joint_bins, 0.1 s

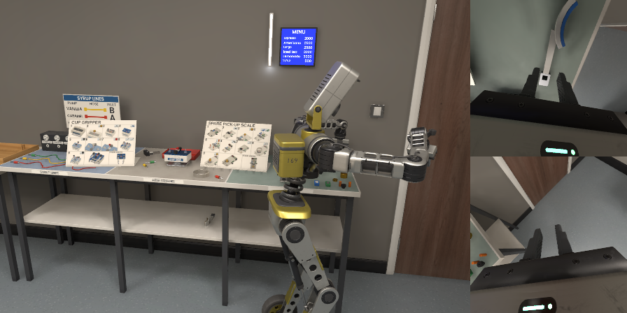R joints 89 35 -76 97 -105 65 23, 561 -51 1081, 51 43 -75, 65 -76 0, 26. L joints 71 78 -73 66 -92 87 59, 402 590 920, -1 -1 -100, 95 -31 0, 34. Torso joints 414. Base. Camera -458 -1583 1591, 9 95 -29, 100 -9 1

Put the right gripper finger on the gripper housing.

128 128 128 128 128 128 128 60 128 128 128 127 128 128 128 79 128 128 128 128
